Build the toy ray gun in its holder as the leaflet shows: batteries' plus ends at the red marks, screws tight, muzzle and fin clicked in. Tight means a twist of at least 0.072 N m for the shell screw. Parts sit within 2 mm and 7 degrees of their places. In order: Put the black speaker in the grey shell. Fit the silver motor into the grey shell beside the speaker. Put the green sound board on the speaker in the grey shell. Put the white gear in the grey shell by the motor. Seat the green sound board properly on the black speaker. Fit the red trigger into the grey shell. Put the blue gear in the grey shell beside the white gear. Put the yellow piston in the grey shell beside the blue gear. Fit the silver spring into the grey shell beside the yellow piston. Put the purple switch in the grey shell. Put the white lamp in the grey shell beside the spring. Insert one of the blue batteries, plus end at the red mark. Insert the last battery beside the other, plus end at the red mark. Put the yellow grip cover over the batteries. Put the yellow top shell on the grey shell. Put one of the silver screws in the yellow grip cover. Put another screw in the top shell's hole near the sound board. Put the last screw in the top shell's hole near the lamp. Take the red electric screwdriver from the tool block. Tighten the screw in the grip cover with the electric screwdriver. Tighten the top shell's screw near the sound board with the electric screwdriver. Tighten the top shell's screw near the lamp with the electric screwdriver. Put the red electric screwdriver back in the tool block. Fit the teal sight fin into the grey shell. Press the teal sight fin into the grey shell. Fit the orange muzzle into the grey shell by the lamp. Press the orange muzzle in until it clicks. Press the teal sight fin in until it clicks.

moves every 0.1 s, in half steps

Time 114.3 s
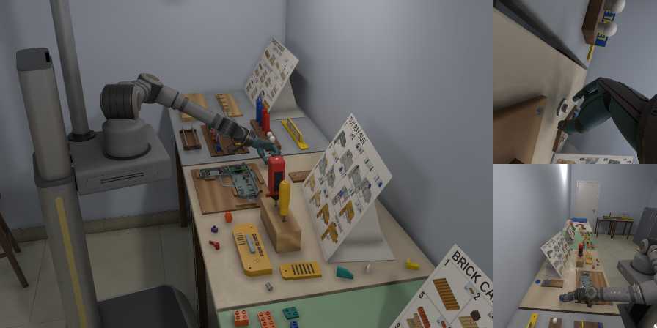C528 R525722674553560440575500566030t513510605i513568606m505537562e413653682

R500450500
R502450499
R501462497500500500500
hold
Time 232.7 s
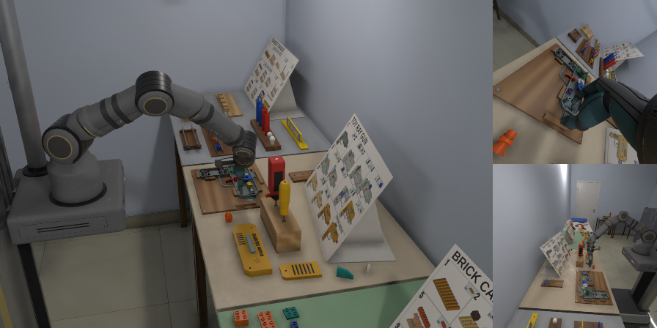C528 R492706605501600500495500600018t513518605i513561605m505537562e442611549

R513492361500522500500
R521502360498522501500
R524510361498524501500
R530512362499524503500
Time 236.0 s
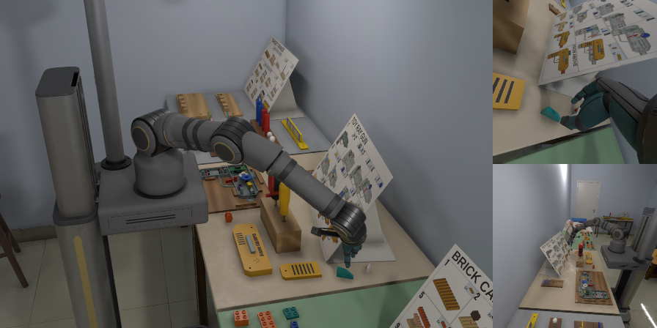C528 R566713520500600500548500587018t513518605i513561605m505537562e493630524

B542498499
B531499499
B519499500
hold
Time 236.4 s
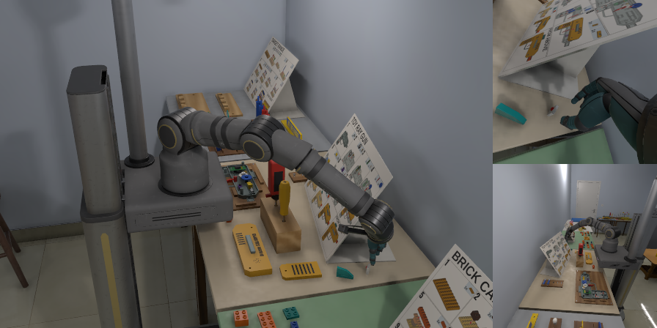C528 R580713522500600500549500587018t513518605i513561605m505537562e507630526

hold
hold
hold
hold
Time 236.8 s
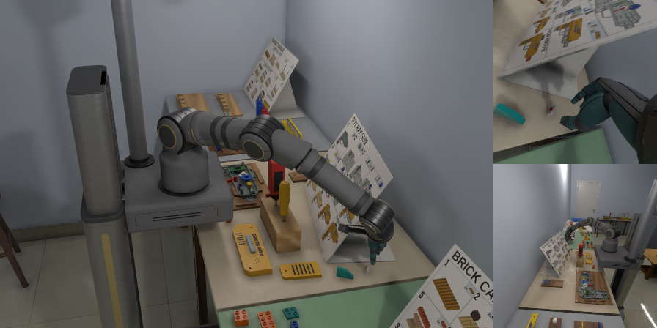C528 R580713522500600500549500587018t513518605i513561605m505537562e507630526

hold
R498502501
R488520503
R478540507
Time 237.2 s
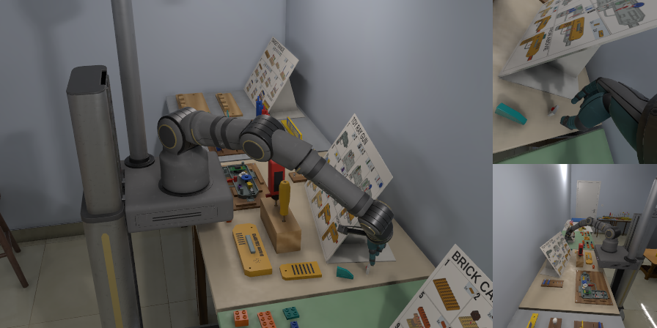C528 R579715522500600500549500587018t513518605i513561605m505537562e507630526

R477550508
R485546506
R492530503
hold
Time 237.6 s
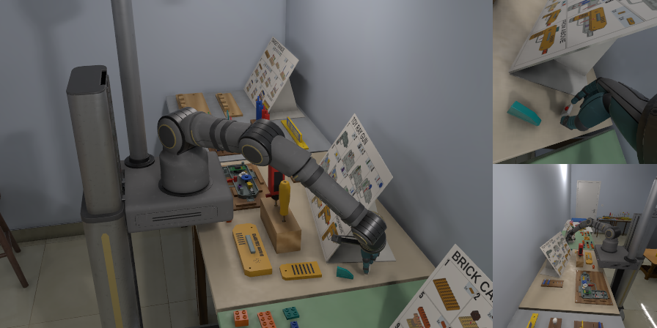C528 R577722523500600500549500587018t513518605i513561605m505537562e506632524

hold
Rt500504500i500498500
Rt500506500i500496500
Rt500506500
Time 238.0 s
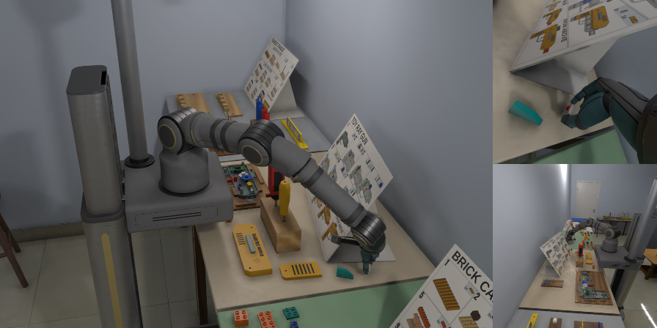C528 R577722523500600500549500587013t513522605i513559605m505537562e506632524

Rt500505500i500496500
Rt500504500i500496500
Rt500504500i500496500
Rt500505500i500496500
Rt500503499i500497499
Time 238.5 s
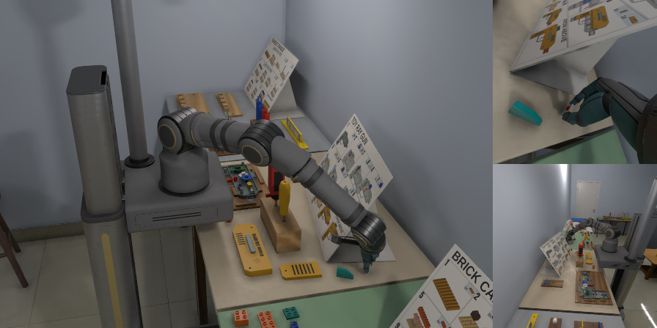C528 R577722523500600500549500587007t513526605i513556606m505537562e506632524

Rt501507498i501494498m500500498
Ri501493498m500500497
R500498500t500509497i501492498
R500484500m500500497
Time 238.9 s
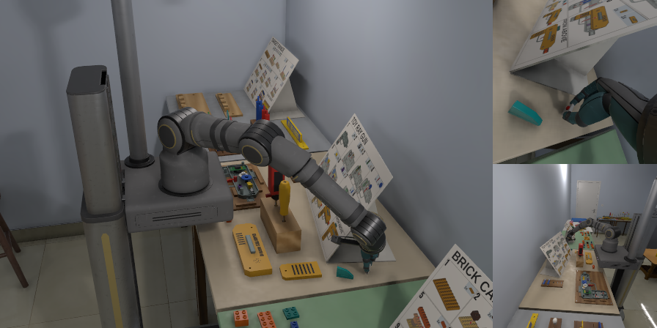C528 R577722523500600500549500587006t513527604i513555605m505537559e506632524

R500470500m500500497
R500460500
R500458500
R500470500t501507498m500500497
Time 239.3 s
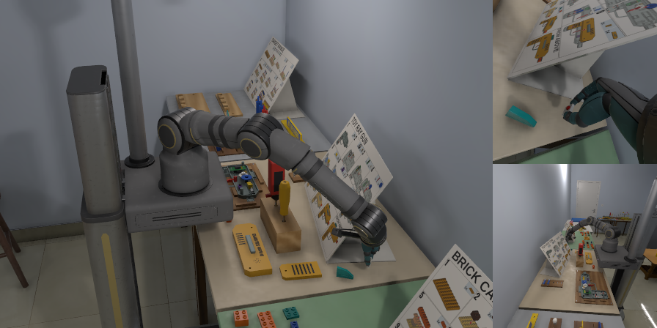C528 R577716523500600500549500587006t512527604i513555605m506537557e505628524

hold
hold
Rm500501498
hold
hold
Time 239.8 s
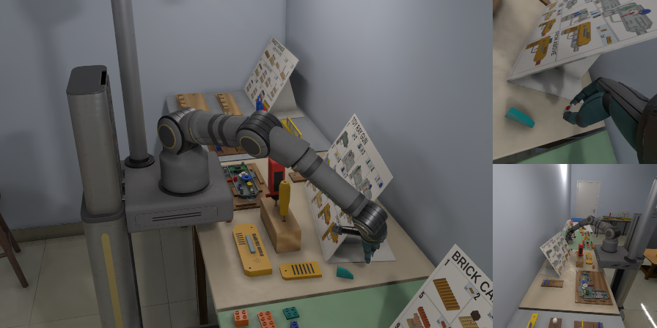C528 R577715523500600500549500587007t513527604i513555605m506538553e505627524

R487478495499486498500
R471454489498468497500
R453430484497450495500
R443418483494440494500
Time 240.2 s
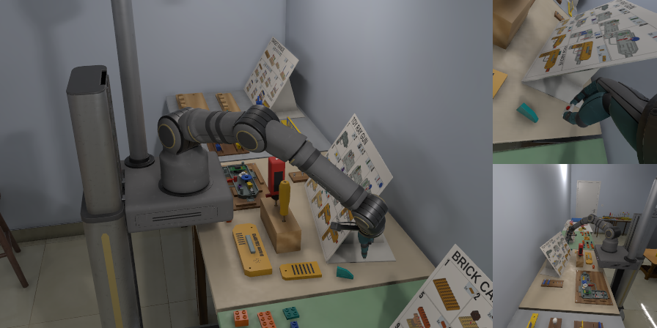C528 R573709522502600499536500593007t513527604i513555605m506538553e503623524

R441416494494434494500
R442420510494432494500
R448430540496432493500
R453440566497430492500
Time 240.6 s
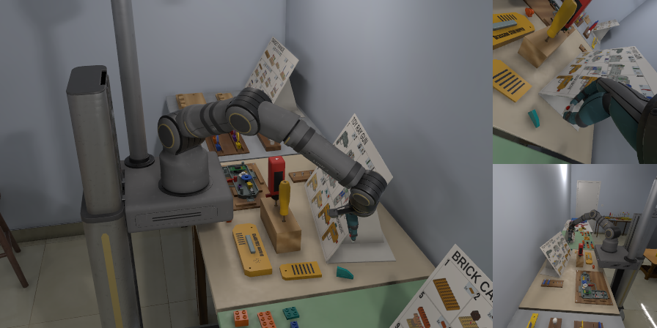C528 R563695522507600497499503600007t513527604i513555605m506538553e499613525

R458450591500430493500
R462456608502430492500
R463460617502430492500
R464462618500430493500
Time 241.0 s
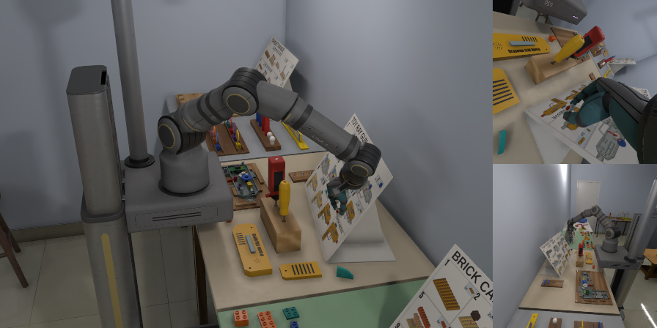C528 R556687541514599501455505589007t513527604i513555605m506538553e497603531

R464466618499432491500
R466470617502432492500
R469480608503432493500
R472490598504432495500
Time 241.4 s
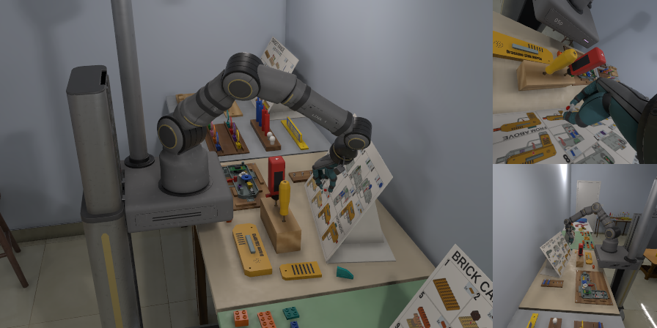C528 R551682561517598508425508565007t513527604i513555605m506538553e496597539

R477500591504432495500
R478508585507432496500
R478512585508432497500
R478514582508432497500
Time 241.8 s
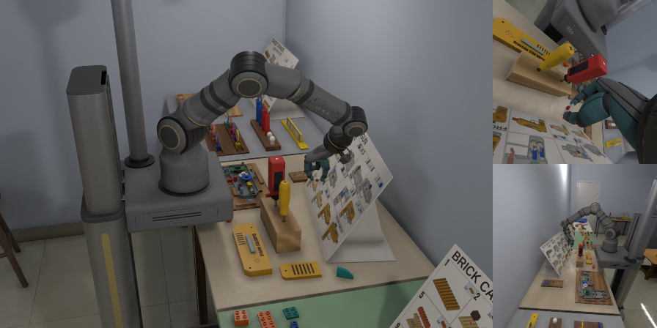C528 R547684575515597517405508531007t513527604i513555605m506538553e499598544

R479516584507432496500
R479516584507432496500
R479516584505432497500
R479516584505432497500e533528531
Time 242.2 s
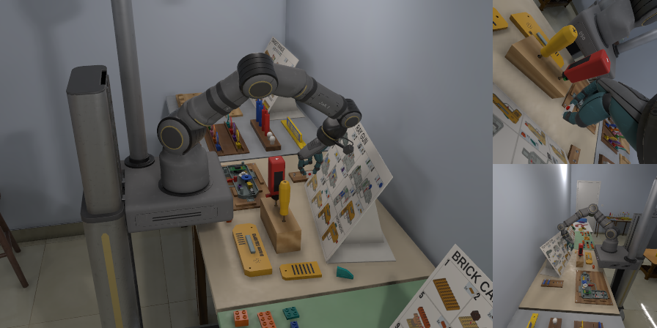C528 R544686588509596525401510498007t513527604i513555605m506538553e504600550

R477518581505432497500e535538523
R475518577507434496500e534544515
R467522573507442496500e531544510
R455528566507456496500e525540505
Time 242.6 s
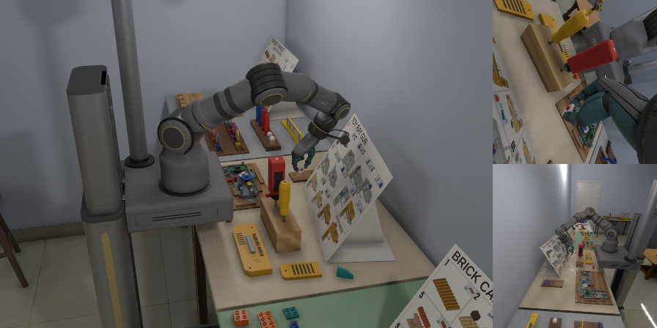C528 R539690603500595530410513458007t513527604i513555605m506538553e510607553

R433538558503482498500e513524498
R410548549502508499500
R392556539502526499500
R383558533503532501500
